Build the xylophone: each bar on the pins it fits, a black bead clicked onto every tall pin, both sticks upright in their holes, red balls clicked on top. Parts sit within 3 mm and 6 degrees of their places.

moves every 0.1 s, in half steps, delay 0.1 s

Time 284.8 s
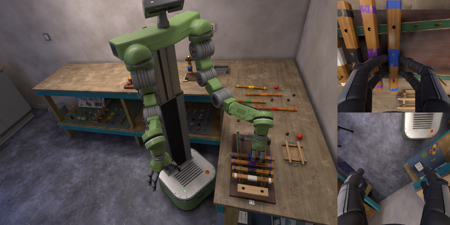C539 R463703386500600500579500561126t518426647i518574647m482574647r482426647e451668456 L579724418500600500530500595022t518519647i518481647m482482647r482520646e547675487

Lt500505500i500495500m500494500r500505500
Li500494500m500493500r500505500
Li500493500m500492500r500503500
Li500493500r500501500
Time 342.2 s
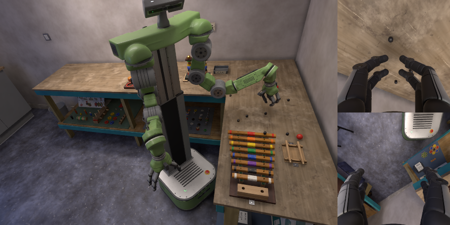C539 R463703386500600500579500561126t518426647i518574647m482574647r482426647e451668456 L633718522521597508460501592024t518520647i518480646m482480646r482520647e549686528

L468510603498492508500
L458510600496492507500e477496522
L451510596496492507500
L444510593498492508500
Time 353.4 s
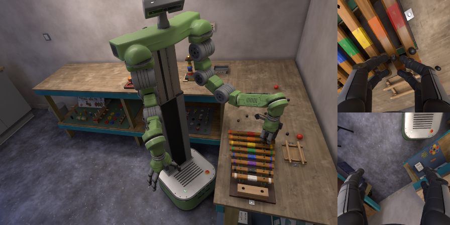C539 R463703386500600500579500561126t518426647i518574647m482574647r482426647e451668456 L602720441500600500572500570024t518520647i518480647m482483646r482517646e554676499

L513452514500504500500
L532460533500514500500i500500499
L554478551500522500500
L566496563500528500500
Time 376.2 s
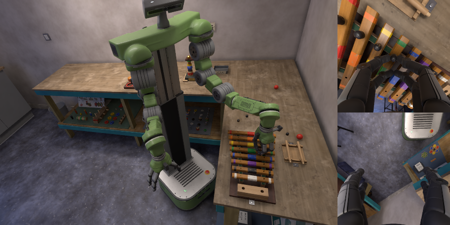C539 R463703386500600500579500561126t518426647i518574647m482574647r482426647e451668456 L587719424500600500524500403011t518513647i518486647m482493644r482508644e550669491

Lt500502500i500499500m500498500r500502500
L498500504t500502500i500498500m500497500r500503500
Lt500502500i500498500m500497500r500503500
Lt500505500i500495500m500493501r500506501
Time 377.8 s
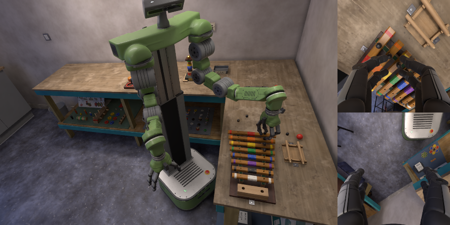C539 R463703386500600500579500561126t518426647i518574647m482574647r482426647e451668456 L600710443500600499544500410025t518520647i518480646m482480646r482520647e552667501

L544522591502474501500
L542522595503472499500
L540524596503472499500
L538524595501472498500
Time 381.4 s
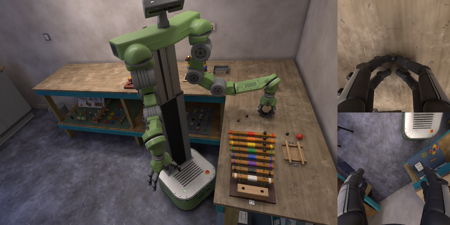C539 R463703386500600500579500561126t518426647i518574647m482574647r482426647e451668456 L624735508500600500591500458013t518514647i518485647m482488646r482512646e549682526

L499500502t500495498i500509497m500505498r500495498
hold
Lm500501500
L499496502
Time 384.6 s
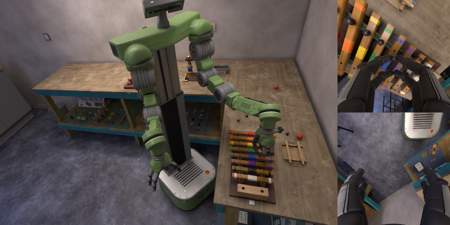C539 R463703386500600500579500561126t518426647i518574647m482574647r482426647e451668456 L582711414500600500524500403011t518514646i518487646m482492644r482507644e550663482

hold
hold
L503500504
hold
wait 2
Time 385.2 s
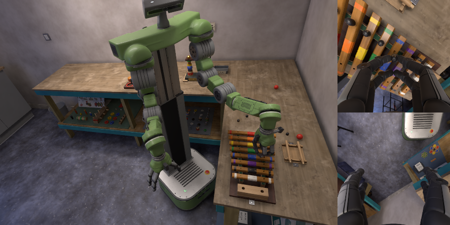C539 R463703386500600500579500561126t518426647i518574647m482574647r482426647e451668456 L582711414500600500525500403011t518514646i518487646m482492644r482507644e550663482

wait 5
L502502505
L503506506
L502512505
L501518503
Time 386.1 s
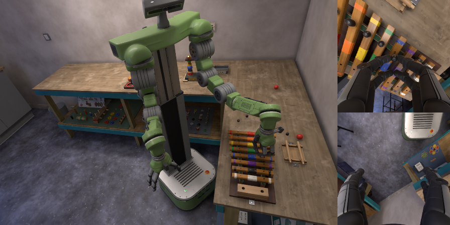C539 R463703386500600500579500561126t518426647i518574647m482574647r482426647e451668456 L583712414500600500525500403011t518514646i518487646m482492644r482507644e550664483

L499522502497502501500
L499524502
L501522503500500500500
L501514503
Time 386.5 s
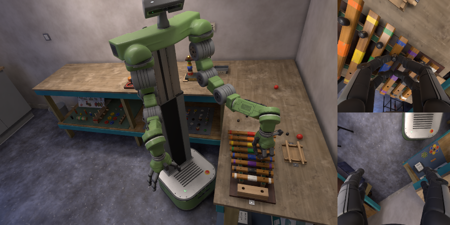C539 R463703386500600500579500561126t518426647i518574647m482574647r482426647e451668456 L583717414500600500524500403011t518514646i518487646m482492644r482507644e550667483

L501508503
hold
hold
hold
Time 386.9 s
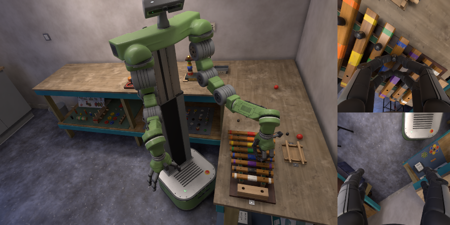C539 R463703386500600500579500561126t518426647i518574647m482574647r482426647e451668456 L583719414500600500524500403011t518514646i518487646m482492644r482507644e550667483

L499500502t500497499i500504499
L499504502t500499500i500500501
Lt500501500i500499500m500499500r500501500
Lt500502500i500499499m500498500r500502500
Lt500503500i500498499m500497500r500503500
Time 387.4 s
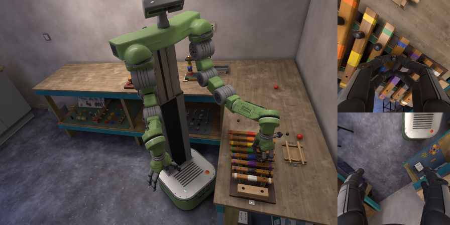C539 R463703386500600500579500561126t518426647i518574647m482574647r482426647e451668456 L583720414500600500524500403013t518515647i518486647m482492644r482507644e550668483

Li500497499m500496500r500504500
Lt500503499i500495500m500493501r500507501
Lt500502500m500492502r500508502
L498496504r500507502
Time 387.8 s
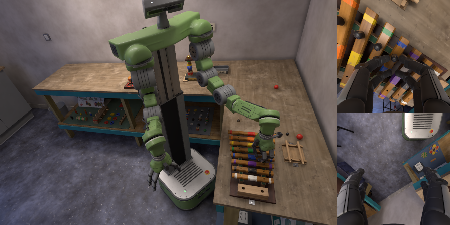C539 R463703386500600500579500561126t518426647i518574647m482574647r482426647e451668456 L583720414500600500524500403019t518518647i518483646m482488644r482512644e550668483

L498488504m500496501
L499478502m500497501r500503501
L501474503
L501476503
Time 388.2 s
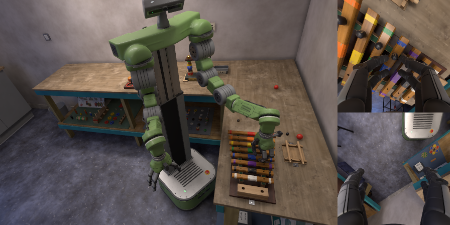C539 R463703386500600500579500561126t518426647i518574647m482574647r482426647e451668456 L583718414500600500524500403023t518520647i518481646m482481646r482519646e550667483

hold
hold
hold
Lt500494500i500504500m500505500r500496500
hold
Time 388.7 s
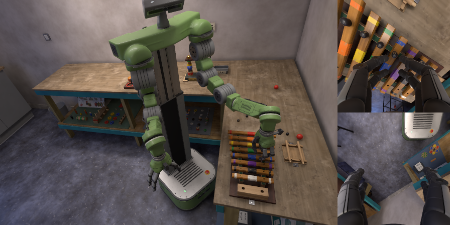C539 R463703386500600500579500561126t518426647i518574647m482574647r482426647e451668456 L583715414500600500524500403023t518520647i518481646m482480646r482520646e550666483

Lt500494500i500504500m500505500r500495500
Lt500494500i500504500m500505500r500495500
Lt500494500i500504500m500505500r500495500
Lt500494500i500504500m500505500r500495500
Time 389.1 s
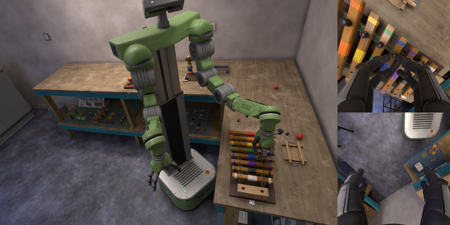C539 R463703386500600500579500561126t518426647i518574647m482574647r482426647e451668456 L583715414500600500524500403011t518512647i518485646m482486647r482514646e550666483

Lt500494500i500504500m500505500r500495500
Li500504500m500505500r500495500
Li500504500m500505500r500495500
Li500505500m500504500r500495500
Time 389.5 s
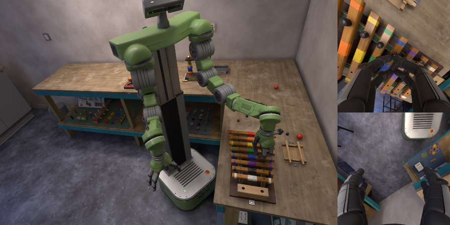C539 R463703386500600500579500561126t518426647i518574647m482574647r482426647e451668456 L583715414500600500524500403000t518505647i518490646m482492647r482509647e550666483

Li500505500
Lt500496498i500505498m500506498r500495498
L499504502t500496498
L500514500
L500522500i500505498m500506497r500494497
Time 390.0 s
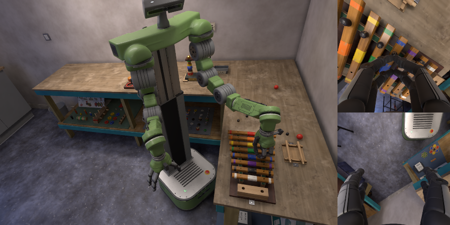C539 R463703386500600500579500561126t518426647i518574647m482574647r482426647e451668456 L583715414500600500524500403000t518505647i518492647m482494647r482506647e550666483

L501526503t500496498m500507497
L499528506t500493497i500509496m500510495r500490495
L499526506r500490496
hold
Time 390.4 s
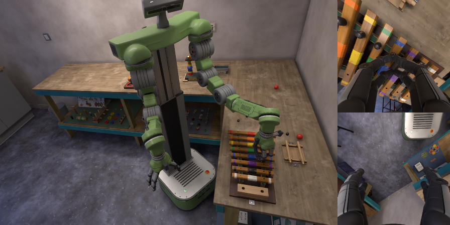C539 R463703386500600500579500561126t518426647i518574647m482574647r482426647e451668456 L583717413501600499524499403000t518504646i518490647m482494647r482506647e550667483

hold
L499502506
L501484512
L508478527
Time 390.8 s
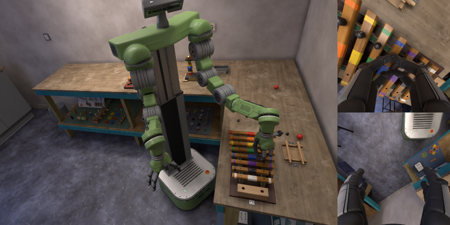C539 R463703386500600500579500561126t518426647i518574647m482574647r482426647e451668456 L583717414501600500524499403000t518504647i518491646m482495647r482506647e550667483

L514480546t500494498
L513494552t500493497i500511496m500511495r500489495
L512506545t500492496i500512495m500512494r500488494
L509516525m500513494r500487494
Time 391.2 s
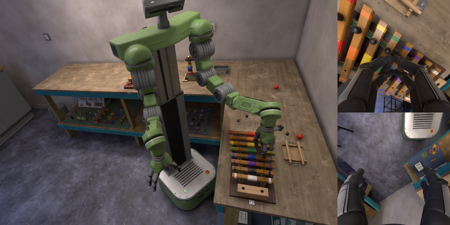C539 R463703386500600500579500561126t518426647i518574647m482574647r482426647e451668456 L585714421500600499524500403000t518503647i518492646m482495647r482506647e550667488

L505522507t500491495i500514494m500514493r500486493
L502524501t500490495i500516493m500516492r500484492
L498530504t500495498i500507497m500507497r500493497
L497528505t500493498i500509496m500509496r500491496
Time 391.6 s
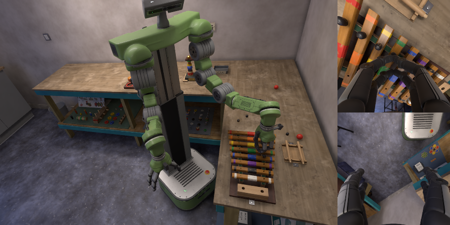C539 R463703386500600500579500561126t518426647i518574647m482574647r482426647e451668456 L587717423500600499524499403000t518503646i518492647m482495647r482506647e550669490

hold
hold
hold
L496502507
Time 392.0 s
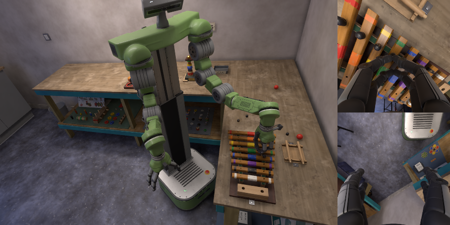C539 R463703386500600500579500561126t518426647i518574647m482574647r482426647e451668456 L587717423502600499524498403000t518504647i518490646m482494647r482506647e550670490

L499484511
L506478526
L512482545t500495497i500507497m500508496r500492496
L511494551i500508497m500509496
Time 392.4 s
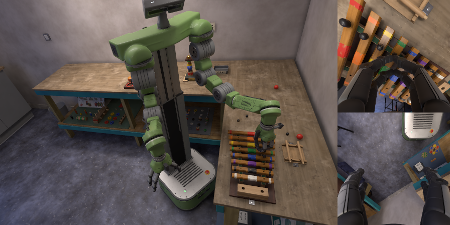C539 R463703385500600500579500561126t518426647i518574647m482574647r482426647e451668456 L588715425500600500524500403000t518503647i518492646m482494647r482506647e550668491

L511506544t500494496i500510496m500510495r500490495
L506516526t500491496i500513495m500514494r500486494
L502522508t500490495i500514494m500515493r500485493
L502524501i500515493m500516492r500484492
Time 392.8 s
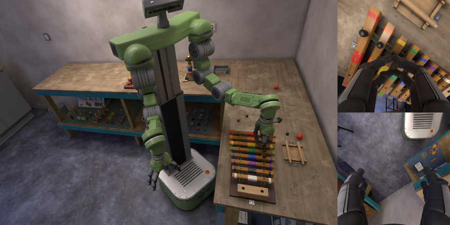C539 R463703386500600500579500561126t518426647i518574647m482574647r482426647e451668456 L590716434500600499524500403000t518504646i518492646m482495647r482506646e549670497

L499530502t500493497i500513495m500513494r500487494
L498528504t500494498i500509497m500509496r500491496
hold
hold
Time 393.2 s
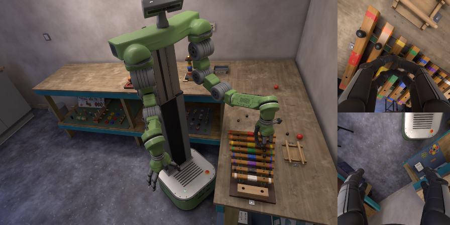C539 R462703386500600500579500561126t518426647i518574647m482574647r482426647e451668456 L590717433502600499524499403000t518503646i518491646m482495647r482506647e549671497

hold
L499532506
L499536506
L498538508
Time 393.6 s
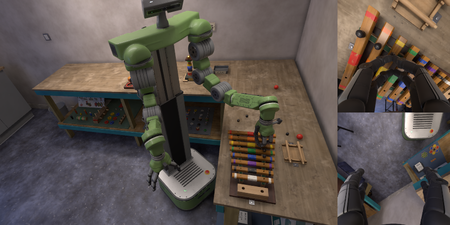C539 R463703386500600500579500561126t518426647i518574647m482574647r482426647e451668456 L590717433502600499524498403000t518502646i518490647m482495647r482506647e549671497

hold
hold
L498516508
L498496508
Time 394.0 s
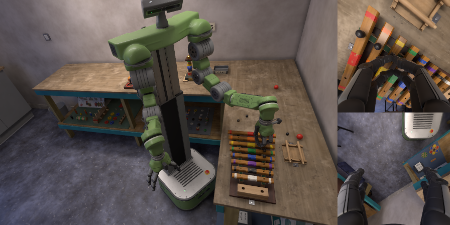C539 R462703386500600500579500561126t518426647i518574647m482574647r482426647e451668456 L590717433503600499524498403000t518502645i518490647m482495647r482506647e549672497

L499488506i500510496
L500482504
L498484504t500495497
Lt500494497i500510496m500510496r500490496
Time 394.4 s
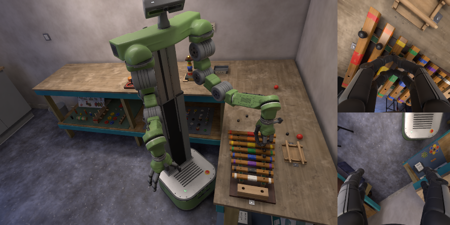C539 R464703385500600500579500561126t518426647i518574647m482574647r482426647e451668456 L591715434500600500524500403000t518503647i518492647m482495647r482506647e549670497

Lt500493497i500512495m500512495r500488495
Lt500491495i500514493m500515493r500486493
hold
Lt500497498i500506497m500506497r500494497
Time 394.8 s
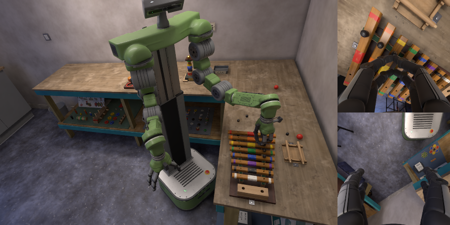C539 R463703386500600500579500561126t518426647i518574647m482574647r482426647e451668456 L590714434500600500524500403000t518503646i518492647m482495647r482506647e550669497

Lt500498499i500504499m500505498r500495498
L498500504i500504498
L502500510m500505497
L508498527r500495497
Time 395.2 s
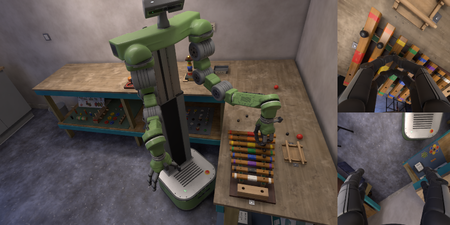C539 R463703386500600500579500561126t518426647i518574647m482574647r482426647e451668456 L590714434500600500524500403000t518504646i518492647m482494647r482506647e550670497

L515496544m500505497
L517500550t500498498
L514508542
L508518523i500504498m500504498r500496498
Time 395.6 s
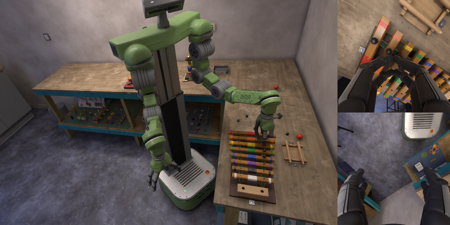C539 R463703386500600500579500561126t518426647i518574647m482574647r482426647e451668456 L593714441500600500524500403000t518504646i518492646m482494646r482506646e549670502

L502522508
L500522500
L497528501t501490495i500515493m500516492r500484492
Lt501492498i500510496m500509496r500490496
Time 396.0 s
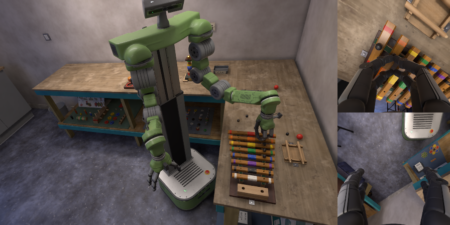C539 R463703386500600500579500561126t518426647i518574647m482574647r482426647e451668456 L594717443500600499524499403000t518505645i518491646m482494646r482507646e549672504

L497522505t500493498i500510497m500508497r500492497
hold
Lt500493498
L497516505r500491497
L496498507
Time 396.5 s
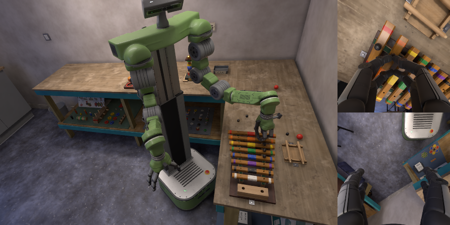C539 R463703386500600500579500561126t518426647i518574647m482574647r482426647e451668456 L594717443502600499524499403000t518504646i518489646m482494646r482506646e549673503

L500482513t500492497i500512496m500510496
L506478531t500492497r500491496
L514484546t500494498r500490496
L514498550t500493497i500511496m500512495r500489495
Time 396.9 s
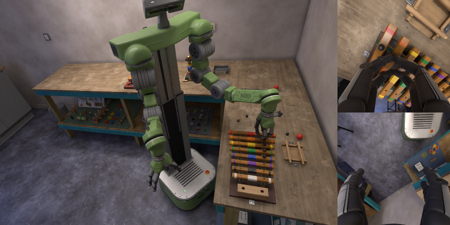C539 R463703385500600500579500561126t518426647i518574647m482574647r482426647e451668456 L595715446500600500524500403000t518503646i518492646m482494647r482506647e548671505

L512508541t500492496i500512495m500513494r500487494
L507516522i500513495m500514494
L503522506t500491495i500514494m500515493r500486493
L500526500t500491495i500515493r500485493
